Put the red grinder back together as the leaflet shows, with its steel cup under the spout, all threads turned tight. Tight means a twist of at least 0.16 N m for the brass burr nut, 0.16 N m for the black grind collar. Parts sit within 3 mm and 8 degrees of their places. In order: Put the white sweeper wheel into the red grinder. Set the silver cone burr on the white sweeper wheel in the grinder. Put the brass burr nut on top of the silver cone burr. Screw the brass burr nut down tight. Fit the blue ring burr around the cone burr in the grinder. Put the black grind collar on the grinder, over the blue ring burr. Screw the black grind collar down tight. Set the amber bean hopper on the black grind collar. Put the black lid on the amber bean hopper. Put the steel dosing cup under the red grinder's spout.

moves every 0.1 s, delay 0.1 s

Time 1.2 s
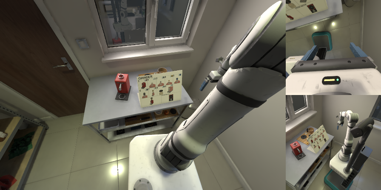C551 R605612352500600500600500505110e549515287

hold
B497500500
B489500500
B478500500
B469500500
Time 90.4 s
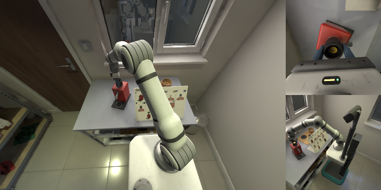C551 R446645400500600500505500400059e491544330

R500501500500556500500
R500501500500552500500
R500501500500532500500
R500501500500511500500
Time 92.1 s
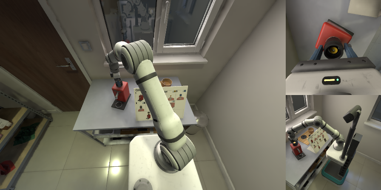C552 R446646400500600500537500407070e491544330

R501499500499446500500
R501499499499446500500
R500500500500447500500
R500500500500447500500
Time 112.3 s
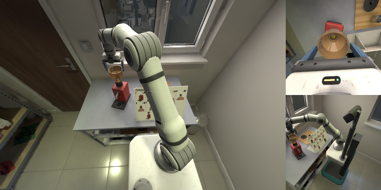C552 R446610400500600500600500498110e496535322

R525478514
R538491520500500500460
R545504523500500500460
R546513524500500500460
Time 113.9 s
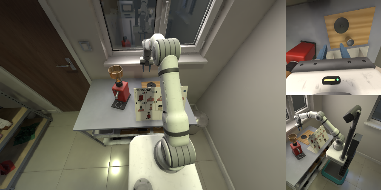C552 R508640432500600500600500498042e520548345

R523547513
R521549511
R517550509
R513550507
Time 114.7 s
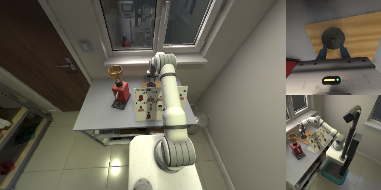C552 R522681439500600500600500498042e526572360

R500509500
R500504500
R500501500
hold
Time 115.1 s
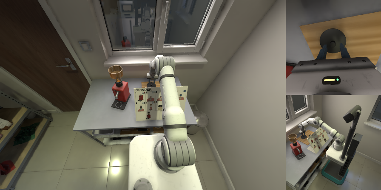C552 R522686439500600500600500498042e526575361

hold
R499504500
R498508501
R499512501
R500514500
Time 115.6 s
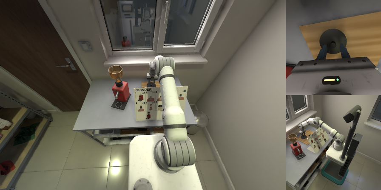C551 R522688439500600500600500498042e526577362

R500511499
R500506500500500500473
hold
R500501500
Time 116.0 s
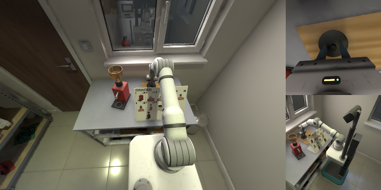C552 R522693439500600500600500498042e526580363

hold
hold
hold
hold
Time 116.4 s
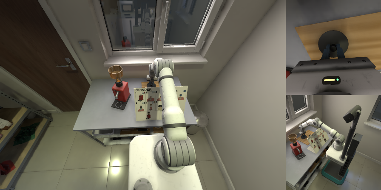C552 R522693440500600500600500498020e526580363

R500500500500500500493
R500500500500500500504
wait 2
R500488499
R500475499
R498461498
R495452497
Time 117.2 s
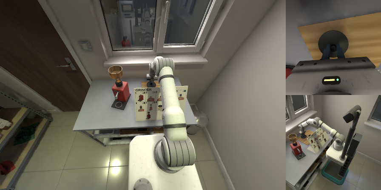C552 R522688439500600500600500498020e526577362

R491447495
R488448493
R485449492
R483450490
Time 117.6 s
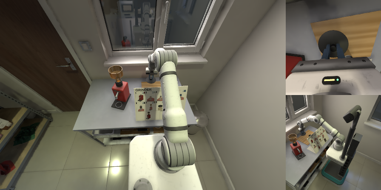C551 R518667438500600501600500498020e525563355

R481451489
R478452488
R476454487
R475456486
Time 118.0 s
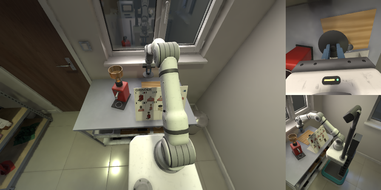C552 R510645433500600500600500498020e521551347

R473457485
R471458484
R469459484
R468461483
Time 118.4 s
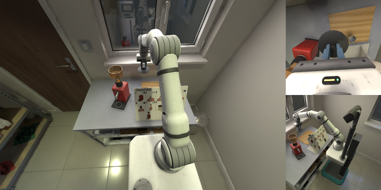C552 R498626427500600500600500498020e517542339

R467462482
R466464482
R464465481
R463467480
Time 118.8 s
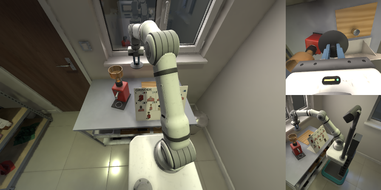C551 R483610420500600500600500498020e511537331

R462469479
R460473479
R458476478
R457481478
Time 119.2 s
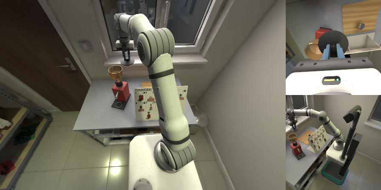C551 R466597411500600500600500498020e505534326

R460492478
R465504481
R476517488
R488526494
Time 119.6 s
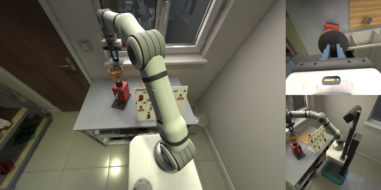C551 R449593402500600500600500498020e498534322

R496524498
R499516499
R500509499
R501504500
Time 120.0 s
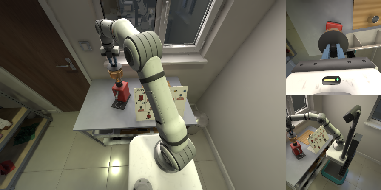C552 R446602400500600500600500498020e497535322

R501501500
hold
R500500500
R500500500
hold
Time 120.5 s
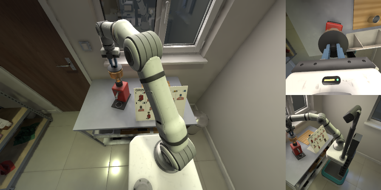C552 R446604400500600500600500498020e497535322

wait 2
R500501499
R500503499
R500504500
R500505500
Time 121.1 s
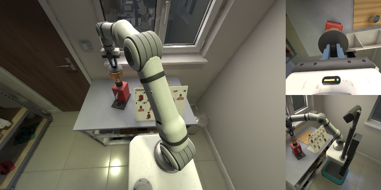C551 R446605400500600500600500498020e497535322

R500505500
R500505500
R500504500
hold
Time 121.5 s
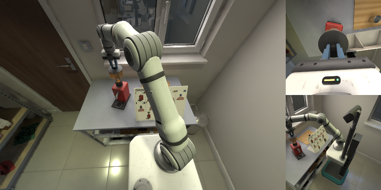C551 R446607400500600500600500498020e496535322

hold
R500501500500500500514
hold
hold
hold
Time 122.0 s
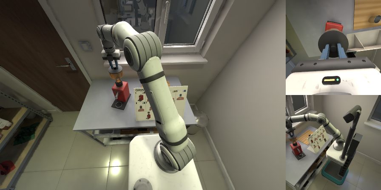C551 R446607400500600500600500498031e496535322

hold
hold
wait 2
R500488499
R501476500501500500500
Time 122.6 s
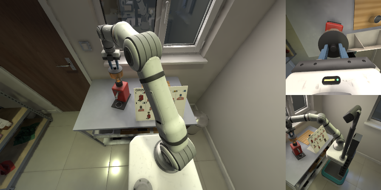C552 R446607400500600500600500498034e496535322

R506470502506500503500
R514470504510500507500
R524476505513499508500
R530485507515498507540
